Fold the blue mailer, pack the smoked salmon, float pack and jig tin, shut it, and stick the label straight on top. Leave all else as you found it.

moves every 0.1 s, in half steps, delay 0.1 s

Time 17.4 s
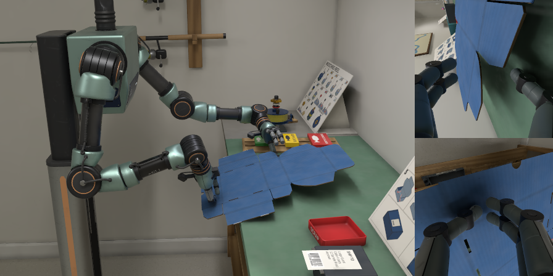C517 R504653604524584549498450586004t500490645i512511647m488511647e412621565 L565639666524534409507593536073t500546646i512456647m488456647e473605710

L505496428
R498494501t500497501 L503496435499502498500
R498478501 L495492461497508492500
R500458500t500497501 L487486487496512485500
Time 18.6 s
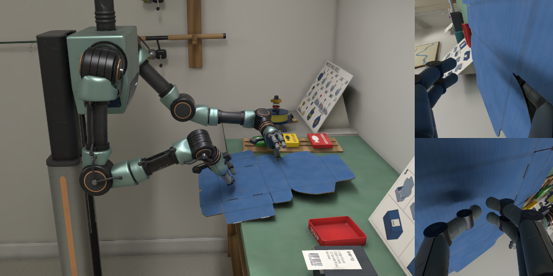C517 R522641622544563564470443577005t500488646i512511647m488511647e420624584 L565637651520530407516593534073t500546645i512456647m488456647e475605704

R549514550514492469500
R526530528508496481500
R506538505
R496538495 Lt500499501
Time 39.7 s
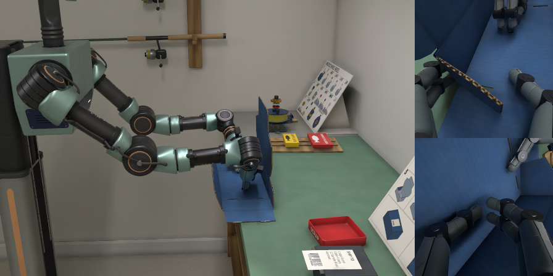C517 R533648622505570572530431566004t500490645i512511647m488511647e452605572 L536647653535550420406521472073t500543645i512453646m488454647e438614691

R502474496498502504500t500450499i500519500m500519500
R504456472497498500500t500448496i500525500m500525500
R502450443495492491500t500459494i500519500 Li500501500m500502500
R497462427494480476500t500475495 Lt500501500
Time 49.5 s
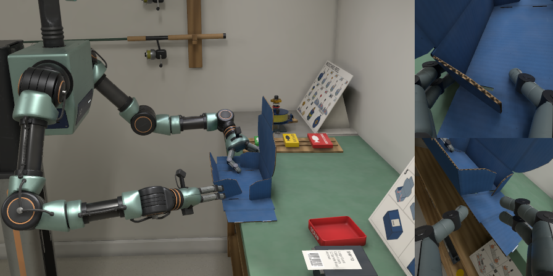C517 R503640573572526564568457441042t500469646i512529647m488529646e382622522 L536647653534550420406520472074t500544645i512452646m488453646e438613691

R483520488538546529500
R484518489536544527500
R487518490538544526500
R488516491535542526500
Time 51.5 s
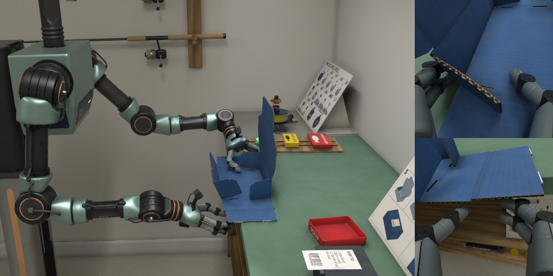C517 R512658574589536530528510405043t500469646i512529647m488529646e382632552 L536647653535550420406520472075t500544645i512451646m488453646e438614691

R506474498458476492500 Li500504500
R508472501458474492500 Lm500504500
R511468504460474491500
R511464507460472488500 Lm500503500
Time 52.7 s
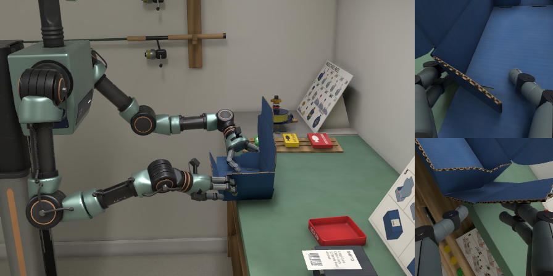C517 R512637580574546549566435462043t500469646i512530647m488529646e393631542 L536647653535550421406520472073t500543645i512453647m488454647e438614691

R480478530467462493500 Lt500498500i500504500m500504500
R479480534469462493500i500498500 Lt500499500i500503500m500503500
R478482537474464495500 Lt500500501m500502500
R482486542489468499500 Lt500501501i500502500
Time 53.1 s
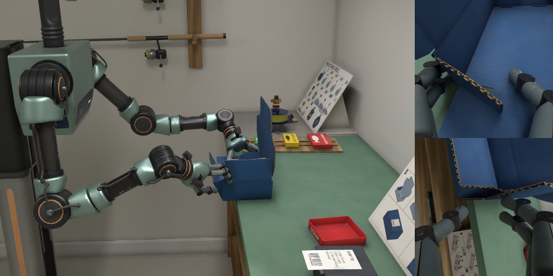C517 R507633586563554556568427495043t500469646i512530647m488529646e398631544 L536647653535550421406520472073t500543645i512453647m488454647e438614691

R488494547517478502500
R507500545526482510500 Lt500501500m500502500
R540504535507480522500i500501500
R556504527486474524500
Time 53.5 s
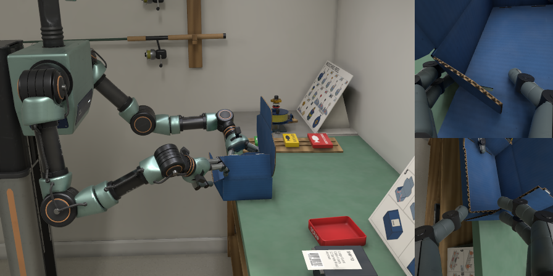C517 R508632595549553569573432500041t500469646i512526646m488530646e407631547 L536647654535550421406520471072t500541645i512451646m488453647e438614691

R538506523474468515500i500504501 Li500503500
R514510522470464503500i500507501 Lt500505501
R499510516469466493500i500509501m500500504
R496510511469464486500i500511501 Lm500502500
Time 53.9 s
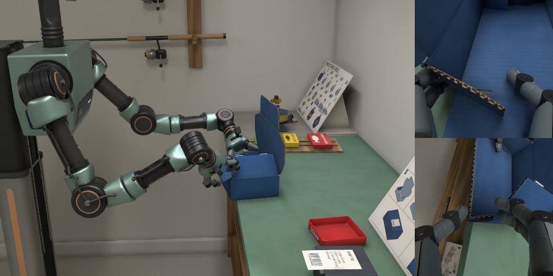C517 R512633596534568566571436529040t500469646i512523647m488530643e421627553 L536648654535551421406520472072t500540644i512450646m488452647e438613692

R493508508469464483500i500511500m500499506
R492508506470464480500i500512500
R491508505470464480500i500511499
R494508502469466483500i500503499m500499503
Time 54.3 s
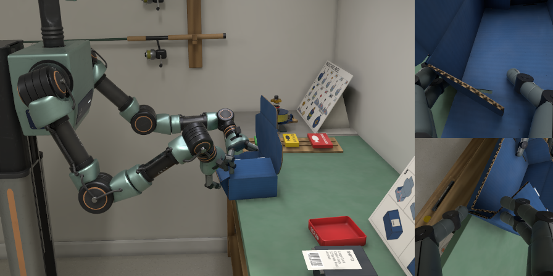C517 R511633595530576558551436558046t500469646i512534647m488531648e424627558 L536648655534551421406520473072t500540644i512450646m488452647e438613692

R496508498471470485500i500497500
R508510501480484490500i500495500
R535510509495512504500m500495500
R558512513502520509500m500495499
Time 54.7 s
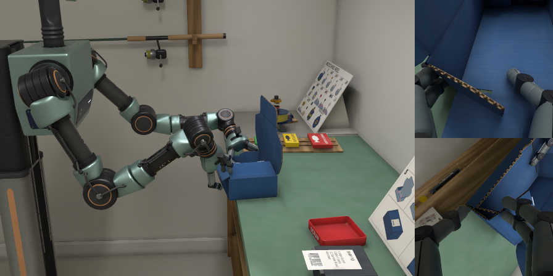C517 R513634595531580551541440569045t500469646i512531647m488532649e426625563 L536648655534551421406521473072t500540644i512450646m488452647e438613692

R568518516493500501500m500495498
R566528517481480492500
R553538517474468490500i500506502
R539542515473466491500i500509503
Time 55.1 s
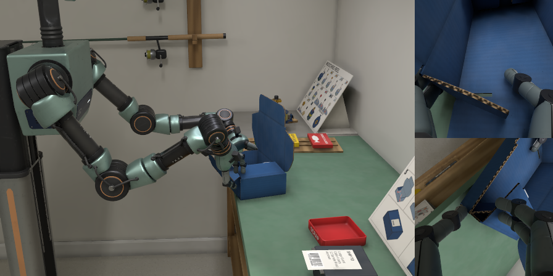C517 R524635598530583548530444577038t500469646i512521643m488527646e435620567 L536648655535551422407521472071t500536644i512447646m488451646e438613692

R528544514476464488500i500512505m500501501
R521546511479466486500i500515506m500501501
R520554513480466487500i500517507
R518558514481474492500i500519507
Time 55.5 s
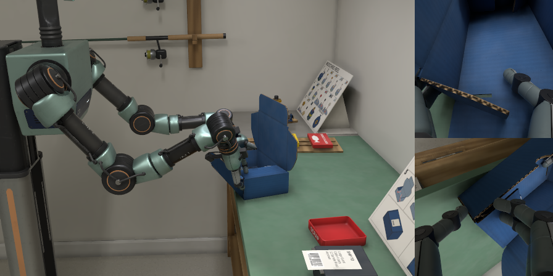C517 R526636599528584546500452588039t500469646i512521642m488530646e438618568 L536648655536551422407522471071t500535644i512445646m488449646e438613692

R510506503500502503500i500520508 L510508503498500501500
Rt500501500i500521508
Ri500518505m500496500
hold
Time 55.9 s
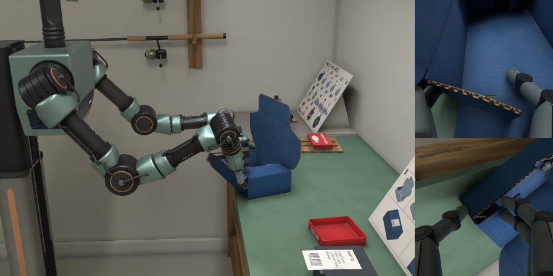C517 R528635599527584547500451587045t500470646i512531648m488532647e439618567 L538647656536550421407520471071t500540645i512451646m488454647e438613693

Rm500495500
R500510503i500511501m500494500
R499508498506506508500i500510500m500494499
R498506494518510517500m500493499
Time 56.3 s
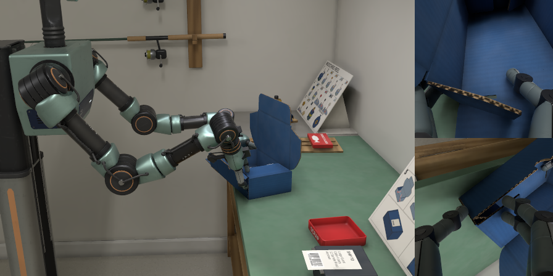C517 R528636599527584548502450586045t500470646i512533649m488532647e439618567 L538647656536550421407521471071t500540645i512450646m488454647e438613692

R497502487524512522500i500508500
R498498484527512522500i500506499m500492499
R498496484527514522500i500503499
R497498487524518522500i500495498
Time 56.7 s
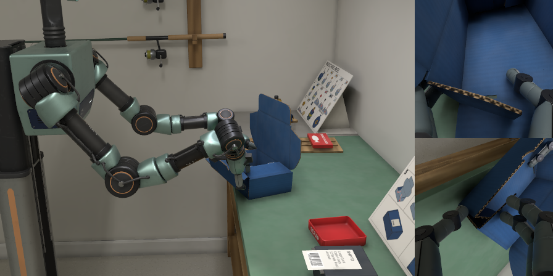C517 R527635597519576562517435575047t500470646i512539648m488528647e441617558 L538647656536550421407521471071t500540645i512450646m488454647e438613693

R497500490523522520500i500491499m500495499
R497502492522524518500i500492499
R498502494522524518500m500497499
R501502494522526518500
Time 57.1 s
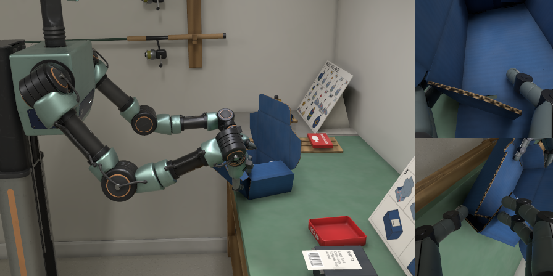C517 R527634596520568571536428559041t500470646i512531647m488526646e439617553 L538647656536550421407521471071t500540645i512450646m488454647e438613692

R501502494523526517500m500499500
R499502496523526517500
R499502496522526518500i500499500m500501500
R500502497522526518500
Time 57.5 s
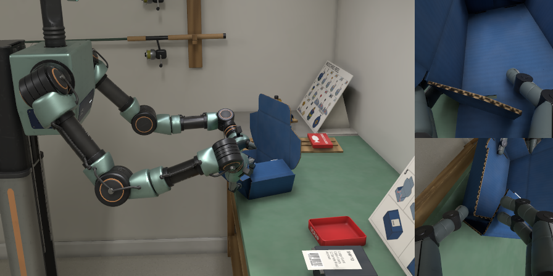C517 R527633595525558577554425539041t500470646i512530647m488527646e435620550 L538647656536550421407521471071t500540645i512450646m488454647e438613692

R499502496523526520500m500501500
R499502496522524518500
R500502497515518513500
R500502497508510507500
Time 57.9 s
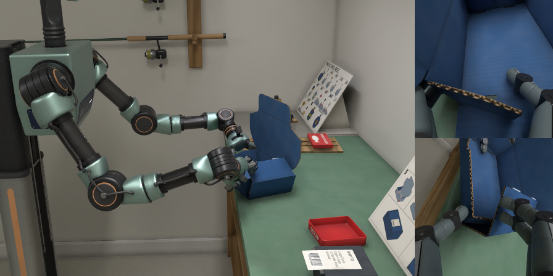C517 R527633595531550581567428519042t500470646i512529647m488529646e431621547 L538647656536550421407521471071t500540645i512450646m488454647e438613692

hold
hold
R501502502505498496500t500502500i500498500m500500501
R505502504509494493500t500506499i500495499m500496500
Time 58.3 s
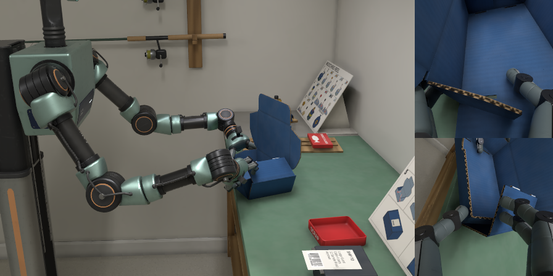C517 R527633595532548582567428516042t500470646i512529647m488529646e431622547 L538647656536550421407521471071t500540645i512450646m488454647e438613692

R507502502510494490500t500506498m500496499
R508500504511494489500t500506499i500495499m500494499
R506500505511494489500i500496499m500495499
R508498504511494489500
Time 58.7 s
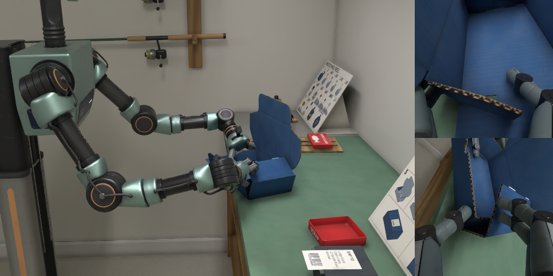C517 R529633596531539587560421513032t500475645i512524646m488525646e432621546 L538647656536550421407521471071t500540645i512450646m488454647e438613692

R508498504511494489500t500504500i500497500m500496500
R507498502511494491500t500504499
Rt500504499i500497500
R501498502503500498500t500504499m500498500
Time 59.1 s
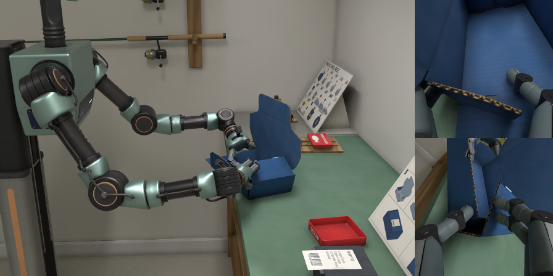C517 R530633596530531590555417510027t500477645i512521646m488522646e433620546 L538647656536550421407521471071t500540645i512450646m488454647e438613693

R500500503i500498500m500498500
Rt500504499i500498500
Rt500503500
Rt500501500i500499500m500499500
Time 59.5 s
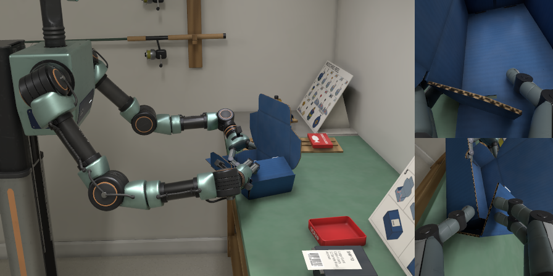C517 R530633596531530590555417509024t500479645i512520646m488521646e433620546 L538647656536550421407521471071t500540645i512450646m488454647e438613692

hold
Rt500499500i500501500m500500501
R500500503497498502500m500501500
R501500504485494509500
R503498508474490512500
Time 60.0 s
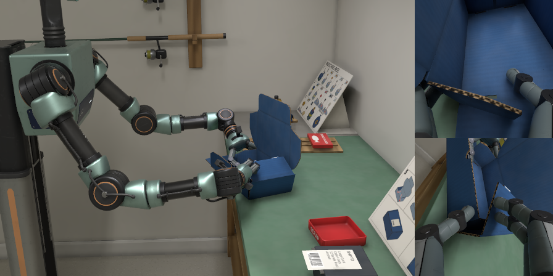C517 R530633597528535589557419514026t500478645i512521646m488523646e434619547 L538647656536550421407521471071t500540645i512450646m488454647e438613693

R502498509470486510500m500499500
R500500510468484504500t500499500
R499500508469482496500m500499500
R496500508470482490500
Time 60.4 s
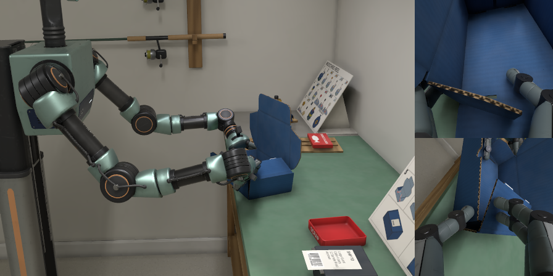C517 R530633598518554582556426537028t500478645i512521646m488524646e441615551 L538647656536550421407521471071t500540645i512450646m488454647e438613692

R496500508471480489500
R497500510469480489500m500498500
R497504510469482493500
R497504510472486496500
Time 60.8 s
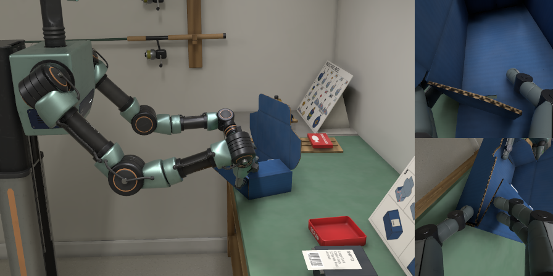C517 R530634600512570571544432559029t500477645i512521646m488525647e446612557 L538647656536550421407521471071t500540645i512450646m488454647e438613692

R498504507483492498500
hold
Ri500501500
hold
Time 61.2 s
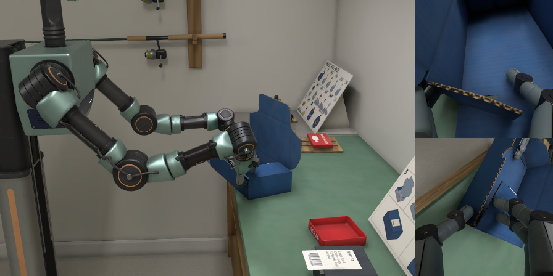C517 R530634600511575566541437566029t500477645i512522646m488525646e447612560 L538647656536550421407521471071t500540645i512450646m488454647e438613692

R500502500497498500500m500499500
R500500497489490496500t500497501i500504501m500502500
R502500496479484493500t500491501i500509501m500506500
R504500495475482491500t500489500i500511500m500508500
R502500496475480491500t500491500m500507500
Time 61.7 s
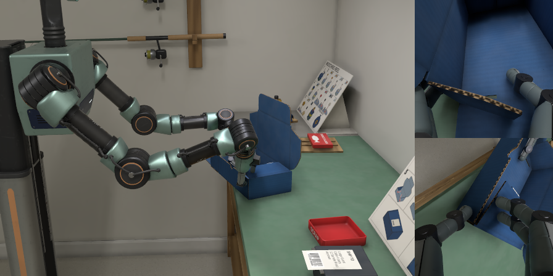C517 R530634599508580559533442574039t500471646i512527647m488528646e449609563 L538647656536550421407521471071t500540645i512450646m488454647e438613692

R501500494475480491500t500495500m500506500
R501498494475482491500t500498500
R501498494474482490500
R501500494478482492500t500501500m500499500
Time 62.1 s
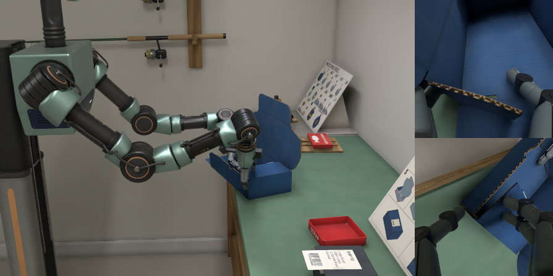C517 R531634598507589545518455587053t500465645i512535646m488535646e451607568 L538647656536550421407521471071t500540645i512450646m488454647e438614692

R499500496486490495500t500501500i500498500
R503500498496496498500i500497500
R508502501502498496500i500496500m500498500 L496510495504500499500
R518502504505496494500
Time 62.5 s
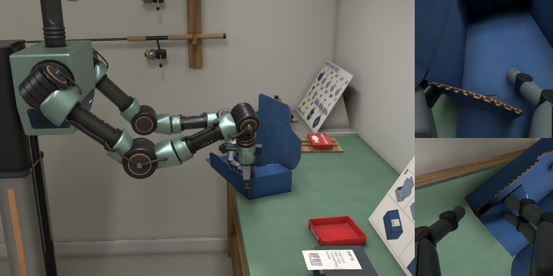C517 R531635597507592539511461591052t500465645i512535646m488535646e452606569 L538647656536550421407521471071t500540645i512450646m488454647e438614692

R521504507507494492500
R519502505508494494500i500497500
R510502503505498496500
hold
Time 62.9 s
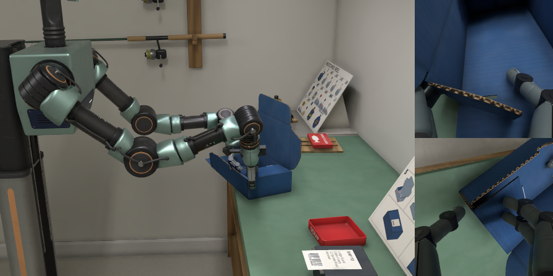C517 R535635599510590543505456590051t500465645i512533646m488533646e453604568 L538647656536550422407521471071t500540645i512450646m488454647e438614692

hold
R517504509516508498500t500502500i500497500m500499500
R535510519528512496500t500503500i500498500m500498500
R542514521519506495500t500507499i500495500m500495500
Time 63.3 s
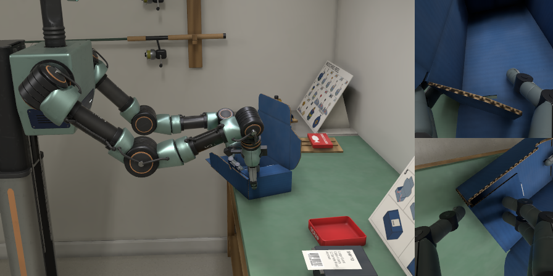C517 R538636601512586549508449586049t500466645i512532646m488533646e454604566 L538647656536550422407521471071t500540645i512450646m488454647e438614692

R536516520502494496500t500505499i500496500
R527516519491482492500t500505499i500495499m500496499
R518518517486474485500t500505499m500496499
R509520515487470483500
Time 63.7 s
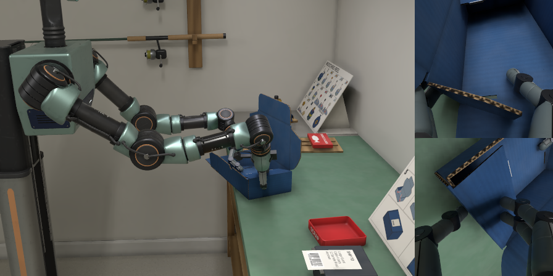C517 R545639604513585551499448586042t500470645i512528646m488529646e459597568 L538647656536551422407521471071t500540645i512450646m488454647e438613692

R504522512491468482500
R503522513494468482500i500499501
R501522512493470485500
R500516510495480491500m500500501
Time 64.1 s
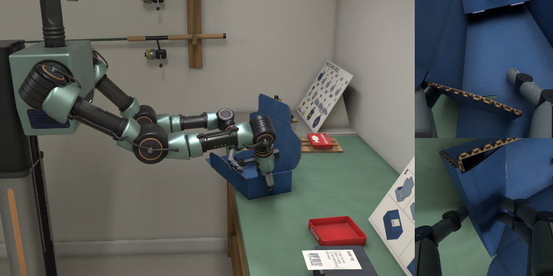C517 R547642605513587549474456586040t500471644i512528646m488527645e460594570 L538647656536551422407521471071t500540645i512450646m488454647e438613692

Rt500502500m500501501
R496506508i500498500
Rt500501501i500499500
Rt500503500i500498500m500499500
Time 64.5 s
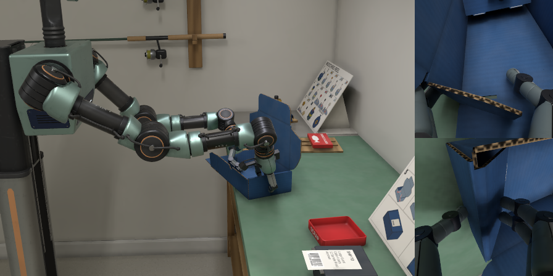C517 R547643606512587548468458585042t500470645i512529646m488528646e460594570 L538647656536551422407521471071t500540645i512450646m488454647e438613692

R496506505500498500500t500504500i500497500m500498500
R497508502499498498500t500505499
R497508502497500500500
R497508502497500500500
R497508502497500500500i500497499m500498499
